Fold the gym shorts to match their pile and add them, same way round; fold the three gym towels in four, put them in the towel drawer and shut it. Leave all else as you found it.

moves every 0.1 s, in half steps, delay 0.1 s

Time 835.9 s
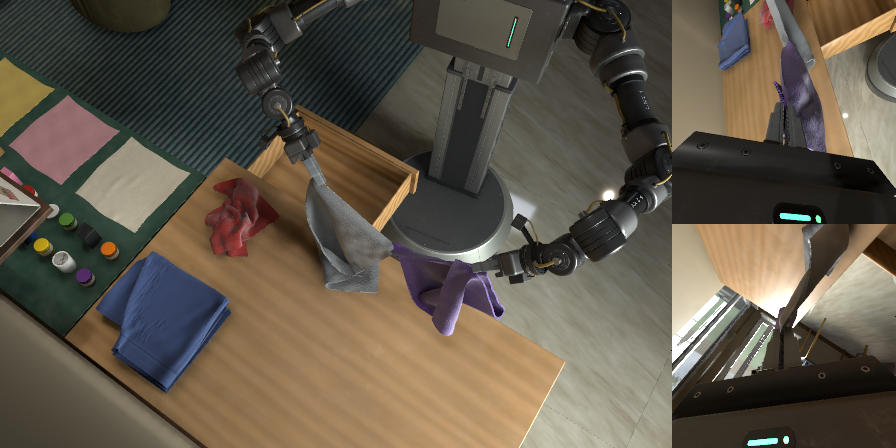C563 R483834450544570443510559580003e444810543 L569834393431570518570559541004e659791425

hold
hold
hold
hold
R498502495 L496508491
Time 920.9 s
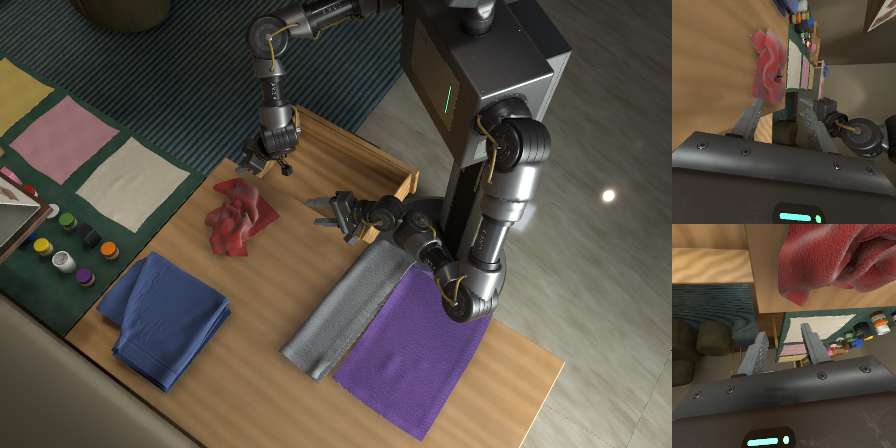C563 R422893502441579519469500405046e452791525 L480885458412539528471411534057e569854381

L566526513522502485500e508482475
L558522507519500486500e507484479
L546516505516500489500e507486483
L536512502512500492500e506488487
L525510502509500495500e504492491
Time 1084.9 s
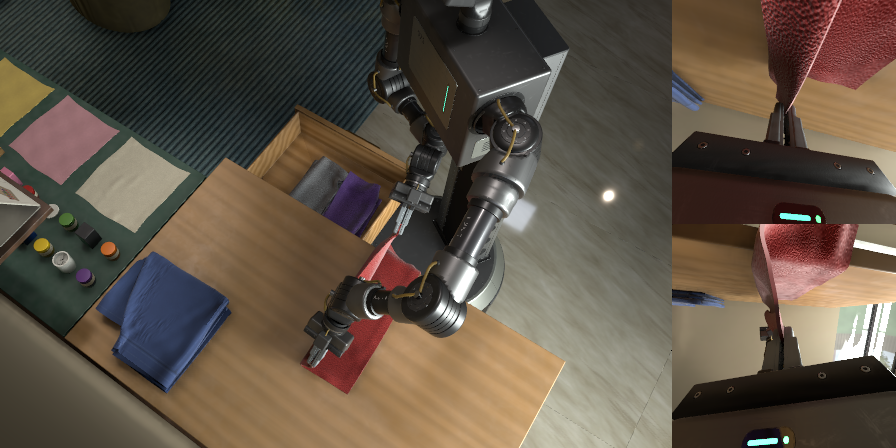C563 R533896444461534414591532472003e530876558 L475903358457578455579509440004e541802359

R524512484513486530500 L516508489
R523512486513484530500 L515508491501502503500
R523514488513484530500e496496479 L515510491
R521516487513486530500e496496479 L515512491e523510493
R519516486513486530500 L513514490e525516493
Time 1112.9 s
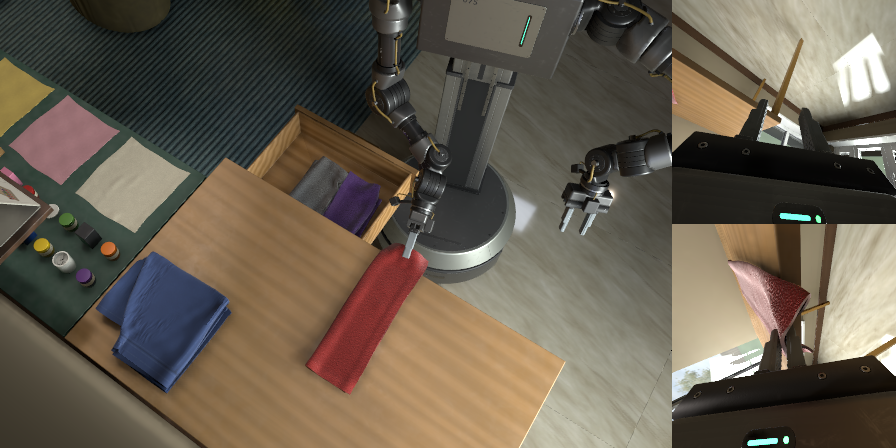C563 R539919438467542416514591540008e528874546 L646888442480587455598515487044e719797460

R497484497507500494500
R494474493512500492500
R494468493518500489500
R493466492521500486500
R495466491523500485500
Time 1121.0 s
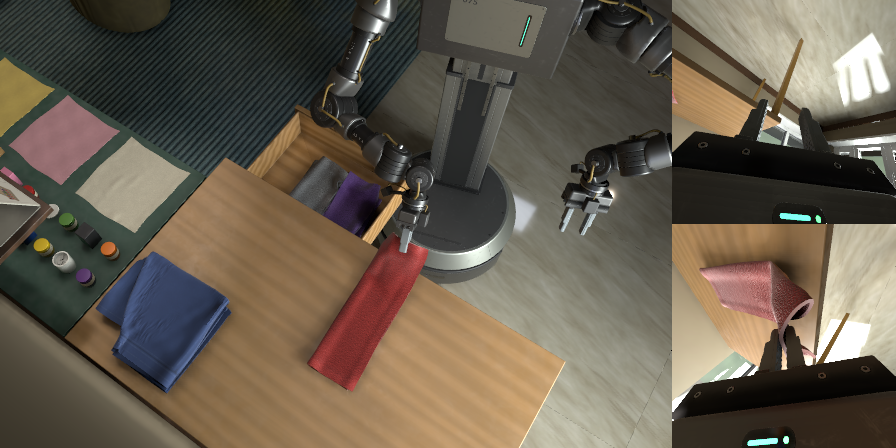C563 R535897433483578439535562570008e489851516 L646888442480587455598515487044e719797460

Re488454453
Re491448448
R502500501e494442443
Re497434440
Re502428441
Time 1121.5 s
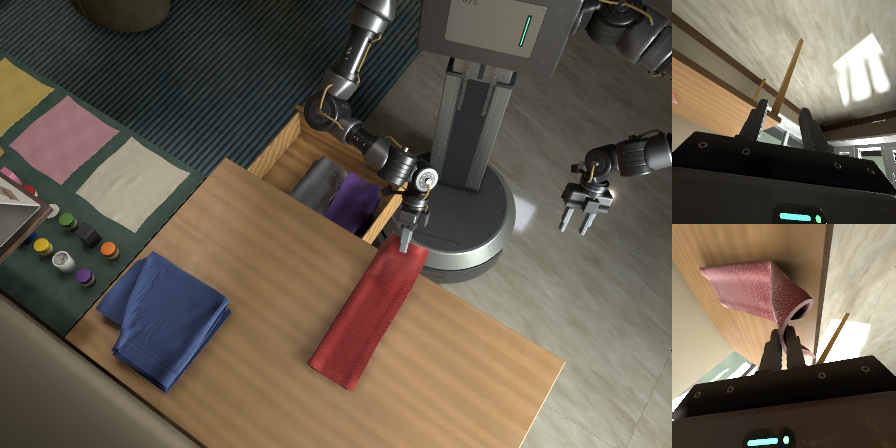C563 R536897434483578439535562570008e486836502 L646888442480587455598515487044e719797460

R498500499e503440453
Re503468476
hold
hold
hold
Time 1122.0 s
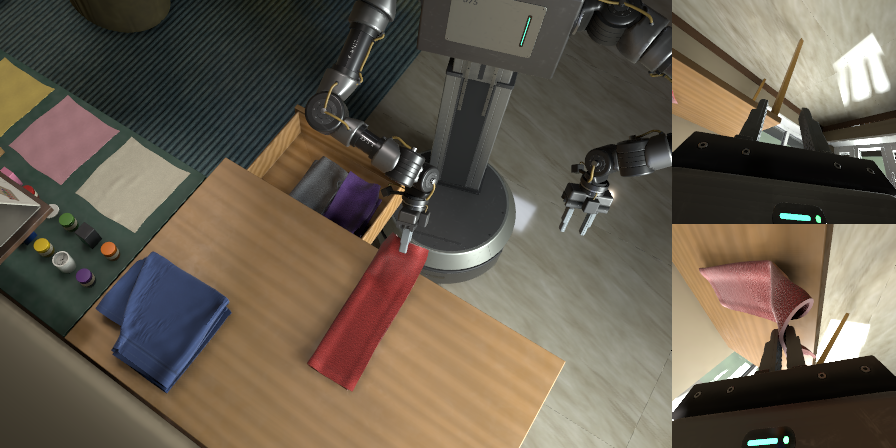C563 R535897433482578440535562570008e486828496 L646888442480587455598515487044e719797460

hold
R500494500504500499500
R500486500507500496500
R499478498512500492500
R497470497518500489500
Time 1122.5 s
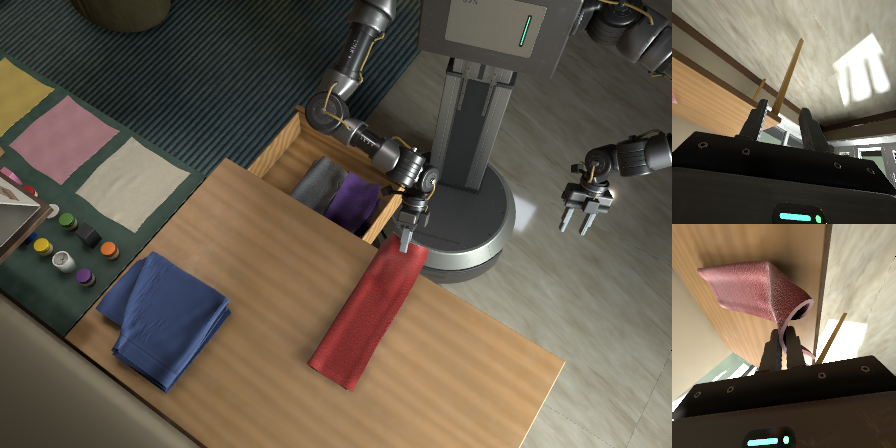C563 R535896433484580443536559572008e487827495 L646888442480587455598515487044e719797460

R497462497521500486500
R496456495523500485500e493452475
R496452495523500485495e491434469
R496446495523500485500e491424469
R497442497525500484500e488420474
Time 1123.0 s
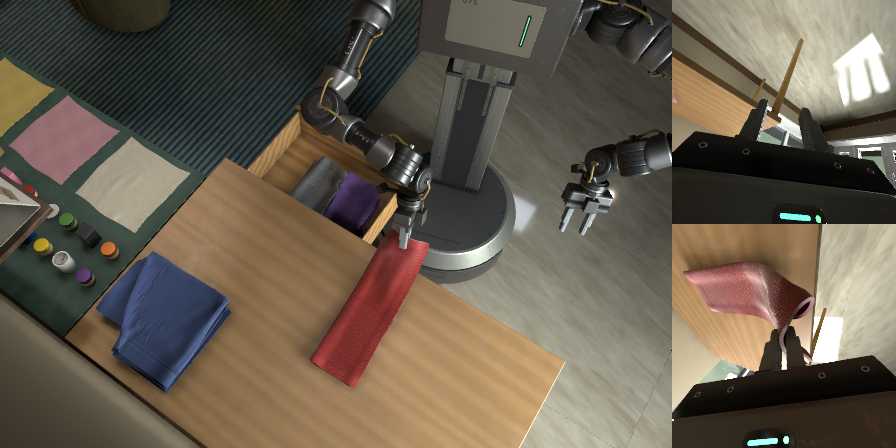C563 R535885432495591459542539582008e485814490 L646889442480587455598515487044e719797460

R496440495525500484500e493414475
R494438493523500487500e492412479
R496436495519500488500e495410483
R496434493514500492500e498412486
R495434491510500493500e498416492
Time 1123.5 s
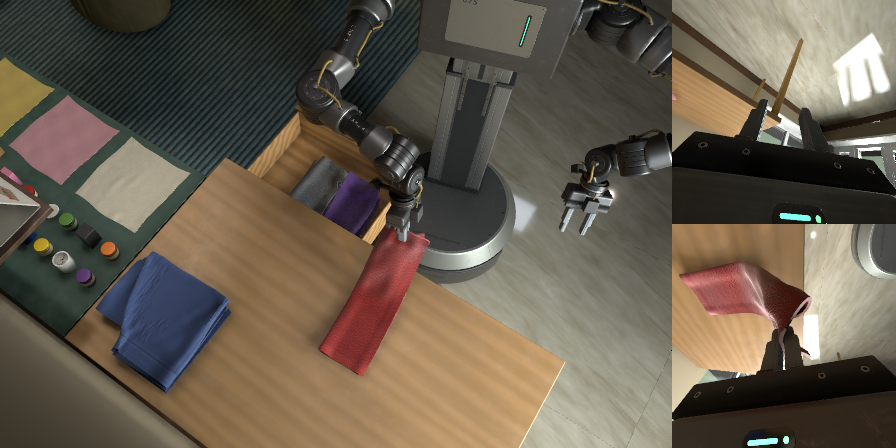C563 R533869431507597476546518587005e483792484 L646888442480587455598515487044e719797460

R494434493509500495500e500416492
R494430493509500495500e505416496
R496430493509500495500e508416500
R496430493508500493500e509416504
R494432495507500496500e509418508
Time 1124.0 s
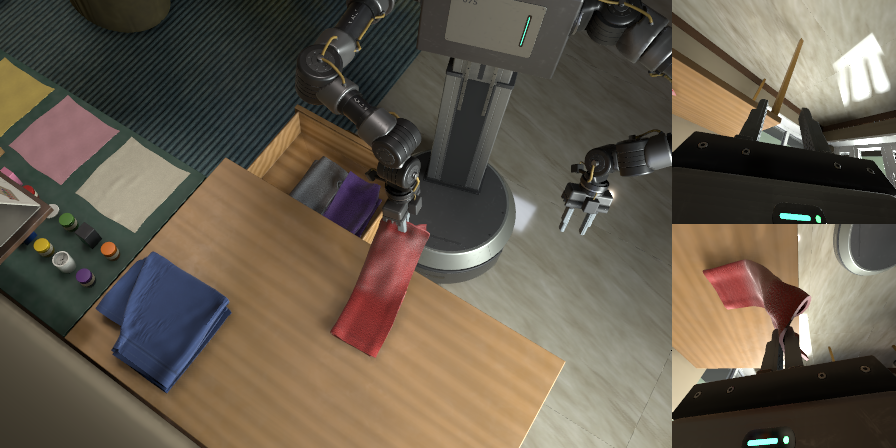C563 R532851429511598484547509588005e484770484 L646889442480587455598515487044e719797460

R496430495507500496500e512432507
R497430497e510446507
R497432497e510452507
R497432497e512442511
R497432497e514442513
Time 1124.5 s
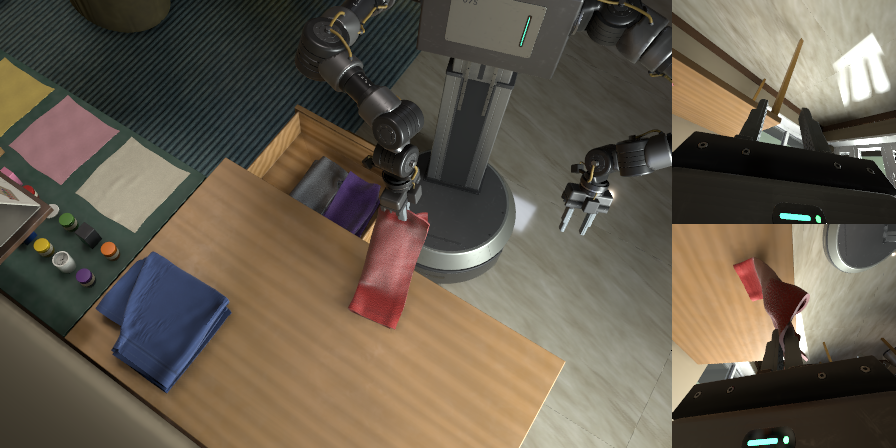C563 R531833427514598487547505588005e487754486 L646888442480587455598515487044e719797460

R497430497e514448513
R499430498e517448514
R499436498e519446515
R499444498e517454516
R498456499
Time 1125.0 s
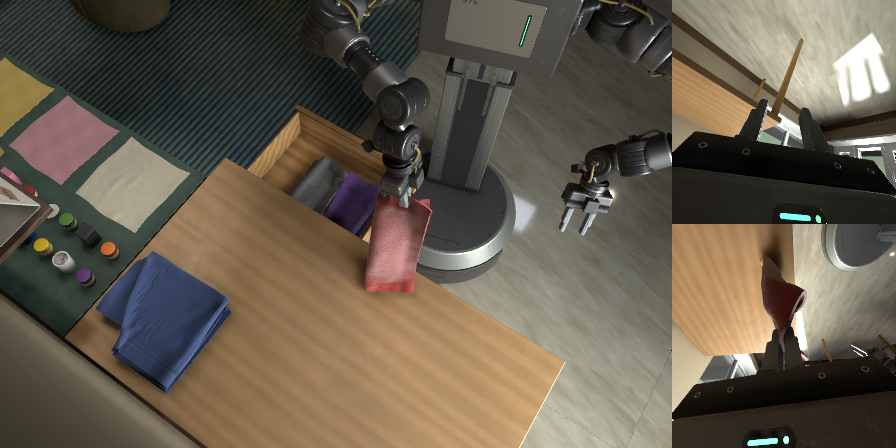C563 R531816427514598487547505588005e491740490 L646888442480587455598515487044e719797460

R498466501
R500482500
hold
hold
hold
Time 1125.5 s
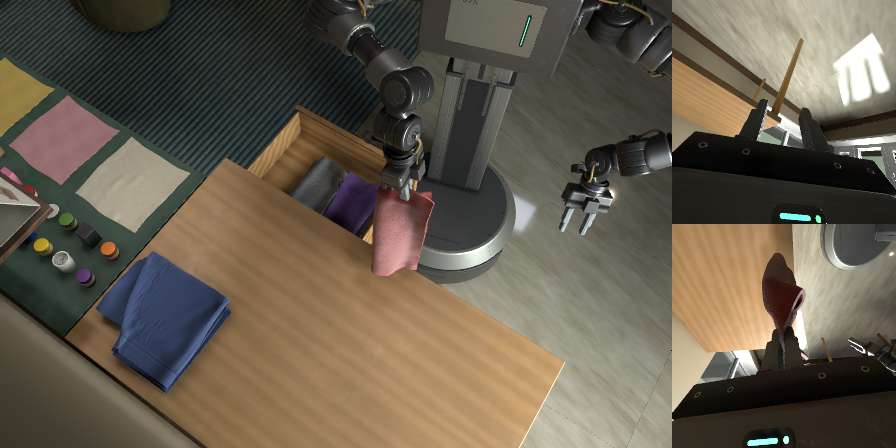C563 R531810426514598487547505588005e493738491 L646888442480587455598515487044e719797460

hold
hold
hold
hold
hold
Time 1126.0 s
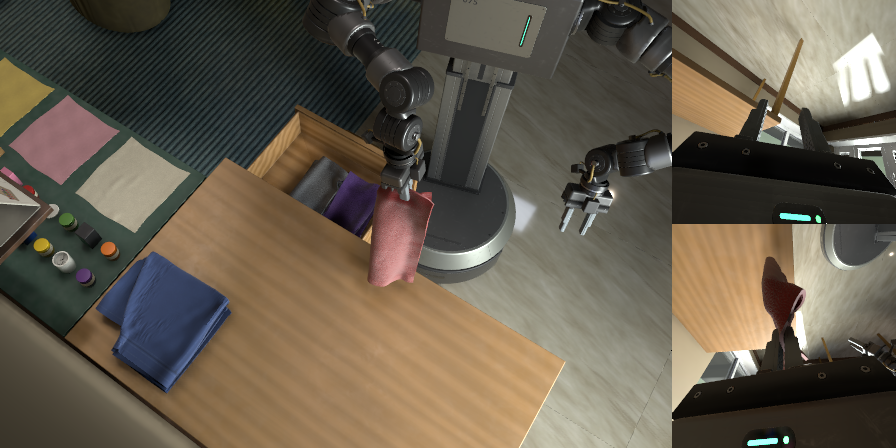C563 R531810426514598487547505588005e493738491 L646888442480587455598515487044e719797460

hold
hold
hold
hold
hold
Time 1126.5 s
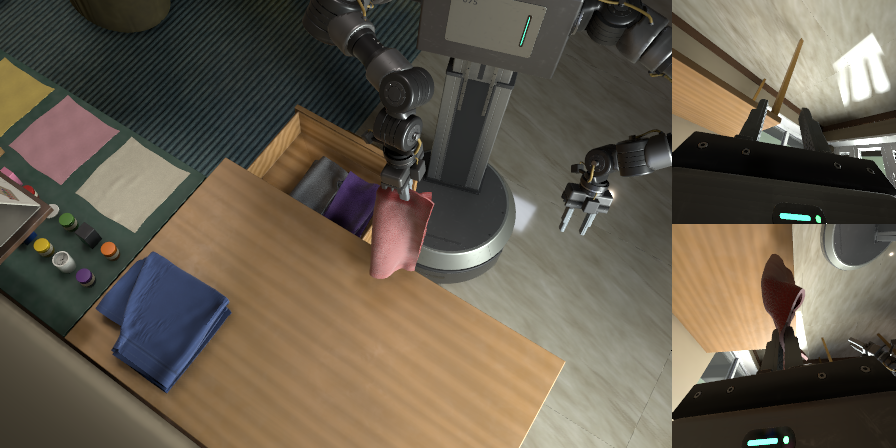C563 R531810426514598487547505588005e493738491 L646888442480587455598515487044e719797460

hold
hold
hold
hold
hold
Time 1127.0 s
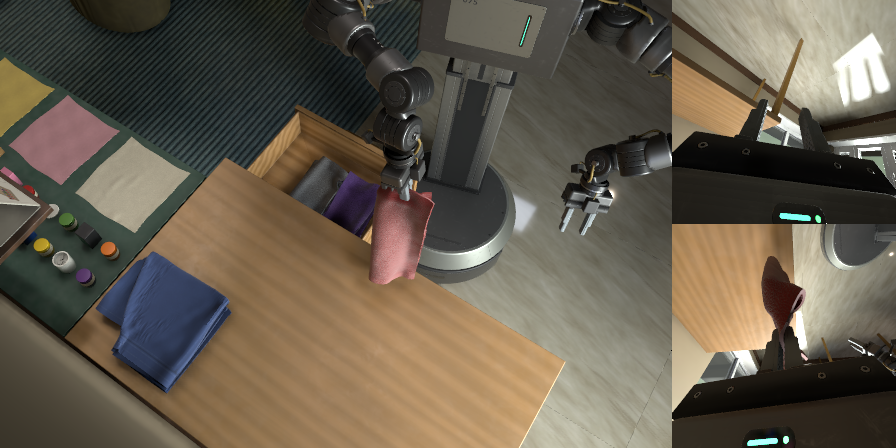C563 R531810426514598487547505588005e493738491 L646888442480587455598515487044e719797460

hold
hold
hold
hold
hold
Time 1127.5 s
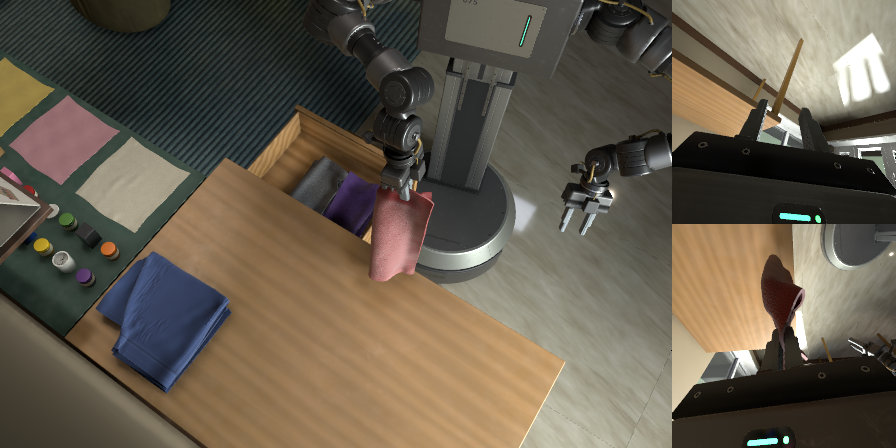C563 R531810426514598487547505588005e493738491 L646888442480587455598515487044e719797460

hold
hold
hold
hold
hold
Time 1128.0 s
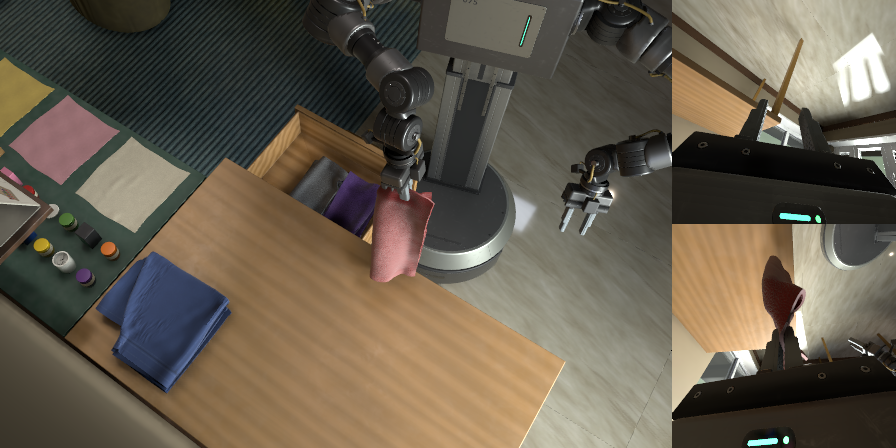C563 R531810426514598487547505588005e493738491 L646888442480587455598515487044e719797460

hold
hold
hold
hold
hold
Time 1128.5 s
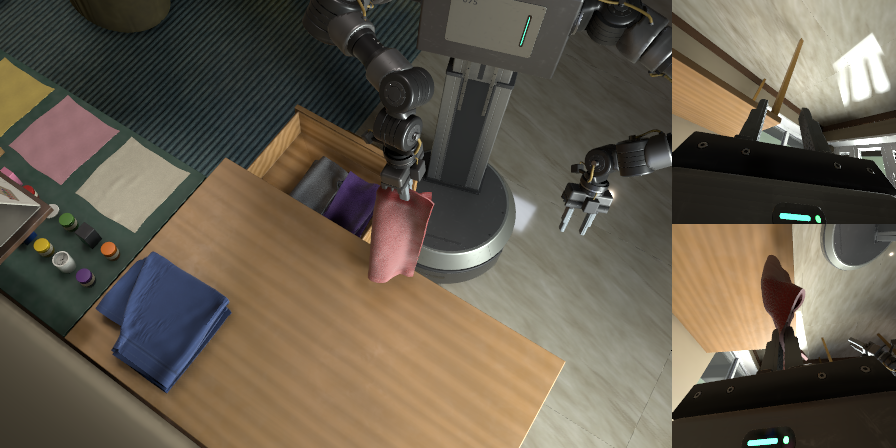C563 R531810426514598487547505588005e493738491 L646888442480587455598515487044e719797460

hold
hold
hold
hold
B500500496
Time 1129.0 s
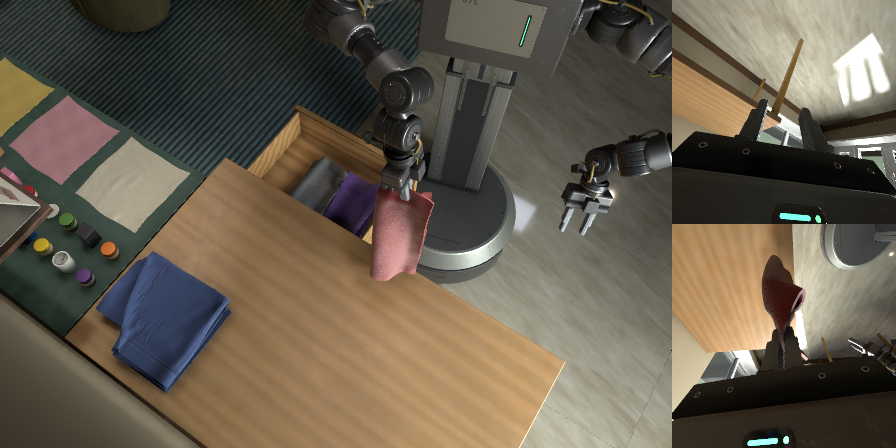C563 R531810426514598487547505588005e493738491 L646888442480587455598515487044e719797460

B500500486
B500500473
R494500502 L496500499 B500500461
B500500450
R493500505 B500500440
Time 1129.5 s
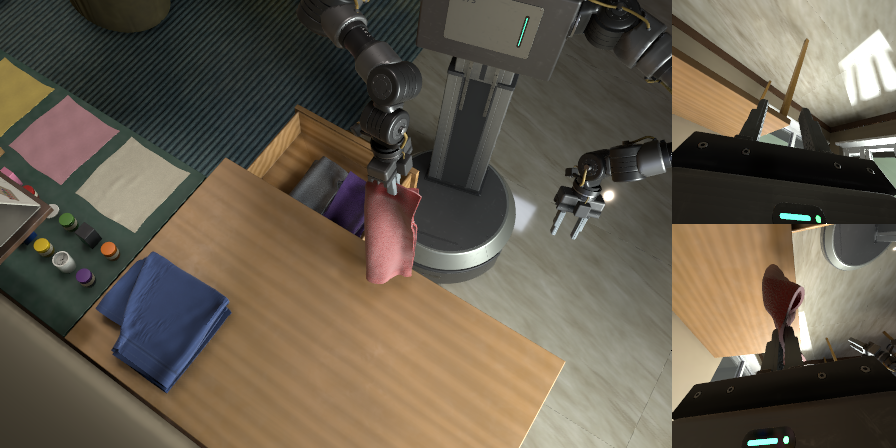C563 R519810433512598486554505584005e485738503 L635889438476587457596516478044e707797447

L498498501 B500500433
L498498501 B500500428
B500500423
R498498501 B500500422
B500500423
